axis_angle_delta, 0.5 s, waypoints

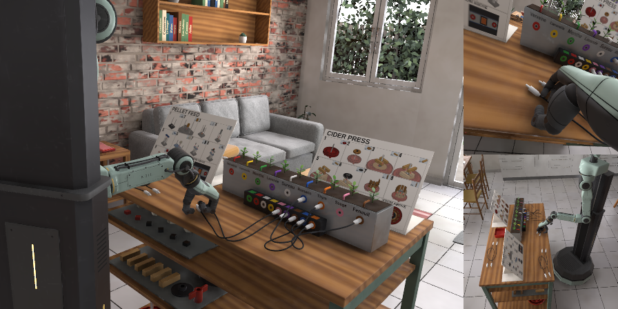R 408 -204 856, 13 21 -97, 70 -71 -6, 13, tips 22 34 128, 23 80 132, 8 52 89, -13 48 80. Base. Camera -909 -567 1468, 94 18 -28, 20 -98 5

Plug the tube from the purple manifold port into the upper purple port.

position: -2.6 -1.9 4.1; rotation: 0.76 0.64 -0.08 0.2; gripper: 1.2; thumb: 0.0 0.0 0.0; index: 0.1 -0.2 -0.2; middle: 0.0 0.0 0.0; ring: 0.0 0.0 0.0
base: 0.0 0.0 0.0
